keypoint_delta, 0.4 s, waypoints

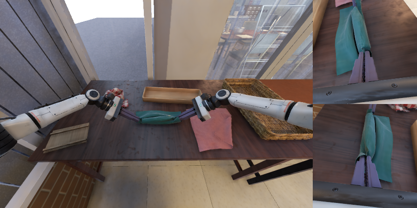R 127 494 375, -75 66 1, -2 -4 100, 4. L -114 498 376, 75 66 -1, -4 3 -100, 3. Base. Head 0 45. Camera 532, 0 70 71, 100 0 0

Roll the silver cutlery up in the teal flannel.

R497504503489486499510511500 L503502504507490508493507493 B500500500
